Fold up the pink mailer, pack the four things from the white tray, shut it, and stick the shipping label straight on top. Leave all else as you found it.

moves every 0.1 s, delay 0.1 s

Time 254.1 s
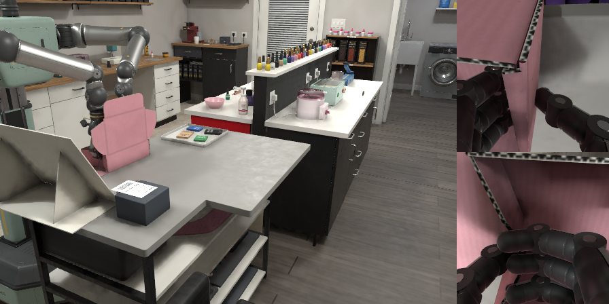C521 R380635586500600499543501590000t500486640i523485622m500487623r477485615e323534553 L403643628528588462559516579003t500508641i523487645m500487646r477487647e393540719

R497477497i500500503r500499503 L496506502491502494500t500486494i500507498m500509497r500511495
R498490498i500500501
R499498499r500500504
Rr500501504 L498505500500500500500
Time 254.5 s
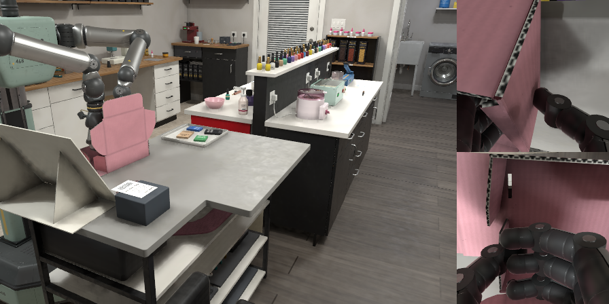C521 R379631585500600500543500590000t500486640i523485623m500487623r477484619e321530551 L403644628530585456561518577003t500508641i523486645m500487646r477487647e392543725

Rr500501504
hold
R499500499
R498500499 Lt500488495i500508497m500511497r500513494
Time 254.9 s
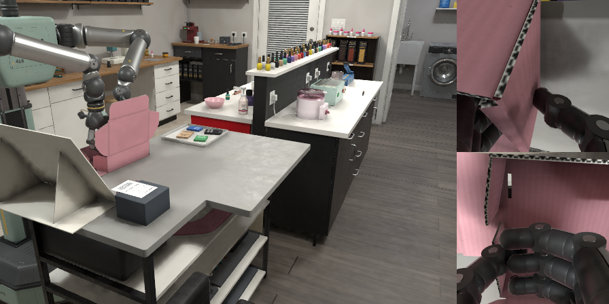C521 R379631586500600500543500590000t500485641i523485623m500487623r477485622e321530551 L403644628530585456561518577003t500508641i523486645m500487646r477487647e392543725

hold
hold
hold
hold
R506488500505503495500t500470507i500538523m500536524r500538524
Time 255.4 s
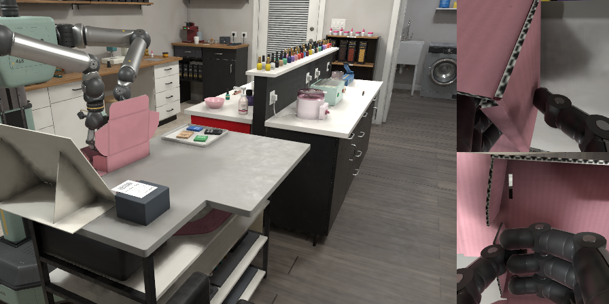C521 R379631585500600500543500590000t500486639i523485623m500487622r477485622e321530551 L402644628530585456561518577003t500508641i523486645m500487646r477487647e392543725

R514477501510507490500t500456505
R518475503512508488500t500461504
R518480509511506489500t500474499
R523488520509503490500
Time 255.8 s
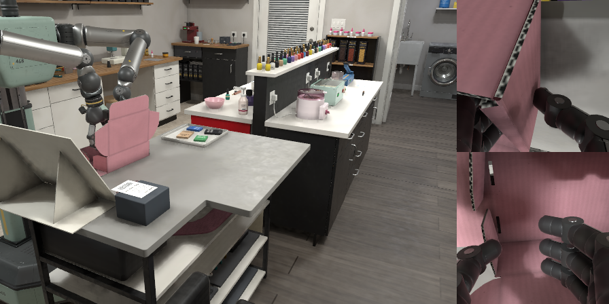C521 R385623587514598512550482585052t500451646i523520646m500520646r477520646e314530543 L402644628530585456561518577003t500508641i523487645m500487646r477487647e392543725

R526496530508500492500t500496499
R527499535508499493500t500502499e513509512
R526499532507499493500t500507499
R515500520505500495500t500510499
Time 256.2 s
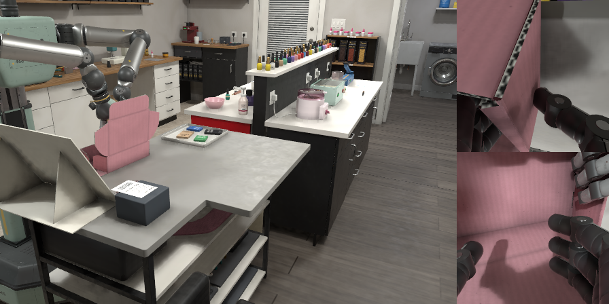C521 R397620600525594524547467582061t500444645i523523646m500523646r477522646e318533547 L402644628530585456561518577003t500508641i523487645m500487646r477487647e392543725

R504500507502500498500t500512499 L498504501
Rt500512500
Rt500513500 Lt500489496r500514493
Rt500513500
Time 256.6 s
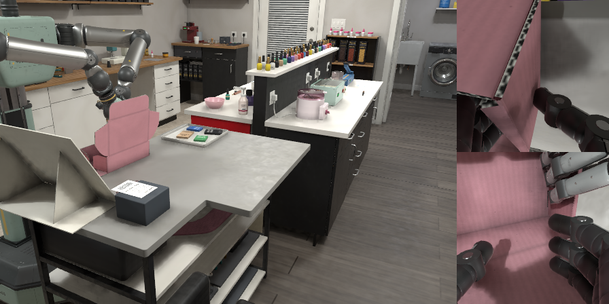C521 R400620603528592526546463581047t500458645i523523646m500523646r477522646e318534547 L402644628530585456561518577003t500508642i523487645m500487646r477487647e392543725

Rt500512500
Rt500512500
Rt500505500
Rt500503500i500497500m500498500r500498500
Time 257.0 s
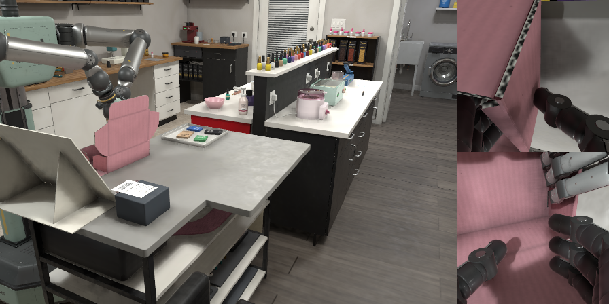C521 R400620603528592526546463581036t500469645i523523646m500523646r477522646e318534547 L402644628530585456561518577003t500508642i523487645m500487646r477487647e392543725

Ri500501500m500501500r500501500
Rt500503500i500500501
Rt500505500m500501500r500501500
R504501507i500497500m500496500r500496500
R512503518t500505500i500494500
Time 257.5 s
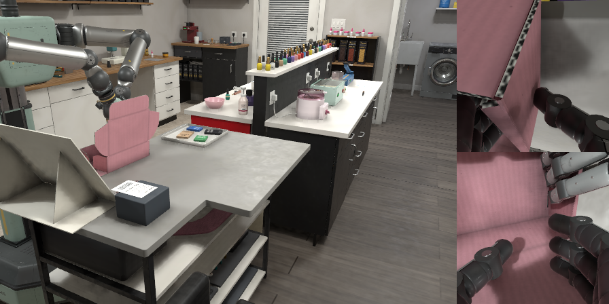C521 R401621605528592526546463581030t500474645i523522647m500521646r477521646e319534548 L402644628530585456561518577003t500508642i523487645m500487646r477487647e392543725

R517505525t500505500m500496500
R518506527i500495500m500495500r500496500
R514508522t500504500i500495500r500496500
R509511515t500504500i500495500m500496500r500496500
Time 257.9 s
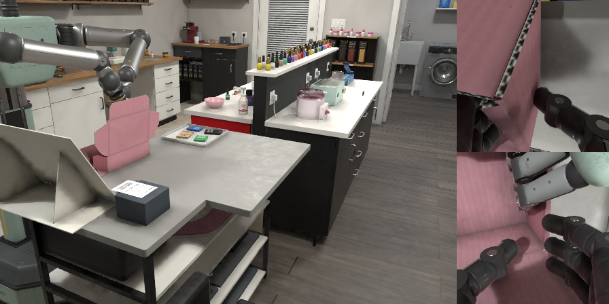C521 R409624615528592526546463581020t500479645i523515647m500516646r477517646e327537558 L402644628530585456561518577003t500508642i523487645m500487647r477487647e392543725

R505514509t500504500i500495500m500495500r500496500
R501513503t500504500i500494500r500496500
R499510500t500504500i500494500m500495500r500496500
R499508499t500504500i500494500m500495500r500496500e500504502
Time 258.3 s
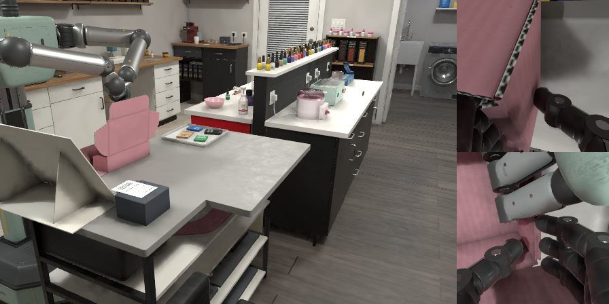C521 R410629617528592527546463581011t500483645i523510647m500512647r477512646e329541561 L402644628530585456561518577003t500508642i523487645m500487647r477487647e392543725

R498508498t500504500i500499499m500495500r500496500e501502502
R498510498t500504500i500499499m500495500r500496500
R498512498t500504500m500498500r500496500
R498514498t500504500i500500501m500499499r500496500
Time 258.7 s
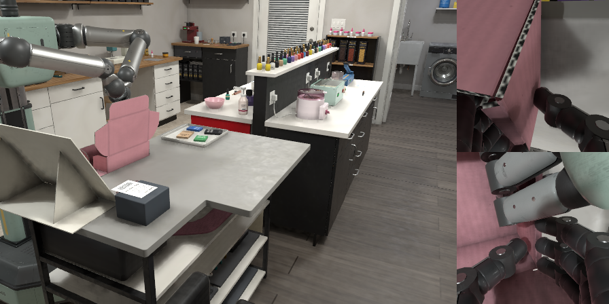C521 R410630617529592528546462580005t500487645i523511646m500510647r477508646e329541561 L402644628531584456561518577003t500508642i523487645m500487647r477487647e392543725

Rt500504500i500501501r500496500
R497514497t500504500i500502501r500501500
Rt500504500m500499500
R497513497498501501500t500504500i500502501m500499500
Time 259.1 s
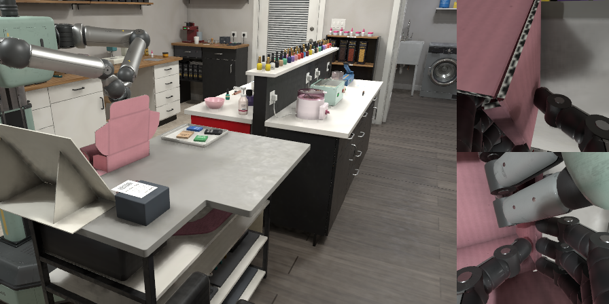C521 R410630617529592528545461580003t500491645i523513645m500511647r477509646e329542561 L402644628531584456561518577003t500508642i523487645m500487647r477487646e392543725

Rt500502499i500500501m500498499r500498500
Rt500503498i500499501m500496499r500496499
R497512496 Lt500490496i500508497m500510496r500514493
R495510494
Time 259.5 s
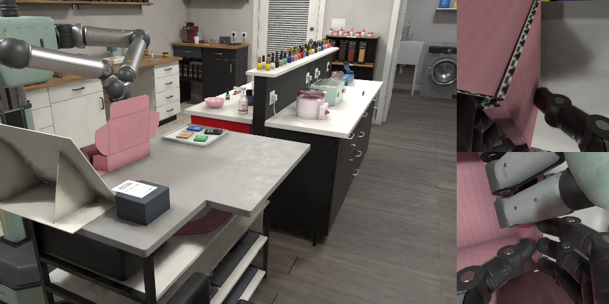C521 R410630617529591528546461580000t500494643i523513645m500511647r477510646e328542561 L402644628531584456561518577003t500508642i523487645m500487647r477487646e392543725

R495511493
R495514494
R495517494
R495520494
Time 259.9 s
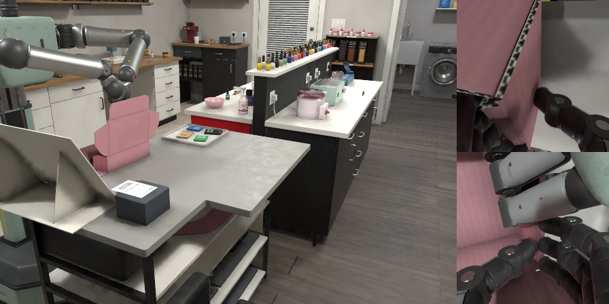C521 R410630616530591528546460580000t500494643i523514645m500513647r477511647e328542559 L402644628531584456561518577004t500508642i523487645m500487647r477487646e392543725

hold
R496520495
R496520495
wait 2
L499506501t500493498i500507497m500509496r500513493
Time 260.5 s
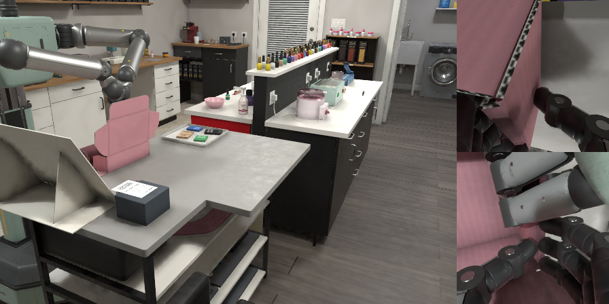C521 R410631616530591529545459579001t500494643i523515645m500513647r477511647e327542559 L402644628531584456561518577003t500508642i523487645m500487646r477487646e392543724

L499507501t500495499i500506498m500507497r500512494
L498508501t500496499i500505498r500511494
L499509501t500496499i500504499m500506498
L499510502t500496499i500503499m500505498r500509495
L499510502t500496499i500502499m500504499r500508496
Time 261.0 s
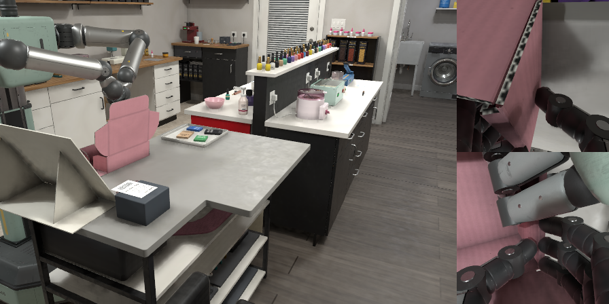C521 R410631616530591529545459579001t500494643i523515645m500513647r477511647e328542559 L402644628531584456561518577005t500510643i523487645m500488646r477488645e392544724

L499510502t500496499r500508497
Lm500503499r500507498
Li500501500
hold
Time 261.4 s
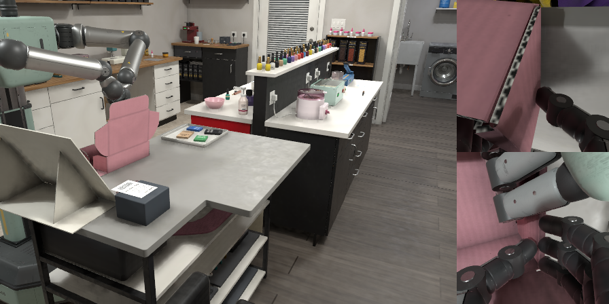C521 R410631616530591529545459579001t500494643i523515645m500513647r477511647e327542559 L402645628531584456561518577005t500511643i523487645m500488646r477488645e392545724

hold
R496515495 L500504502
R496508496 L500502502
R497500497 L499501502
R498493498m500494498 L499501502
R494487493
